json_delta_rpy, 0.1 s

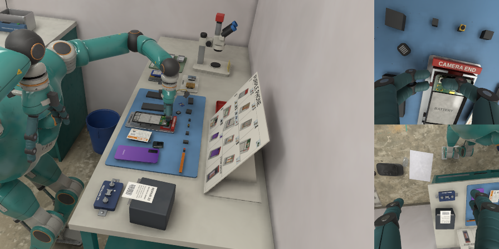R 306 -252 275, 0 0 -100, 0 100 0, 126, tips 0 -75 146, 12 74 147, -12 74 147. L 521 244 25, 2 -1 -100, 20 -98 2, 20, tips 0 17 123, 12 -20 131, -12 -20 130. Base. Camera 693 -777 782, -7 79 -60, 98 15 9

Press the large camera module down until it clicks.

{"left": {"grip": 0.26, "thumb": {"thumb_x": 0.0, "thumb_y": 1.0, "thumb_z": 1.6}}}
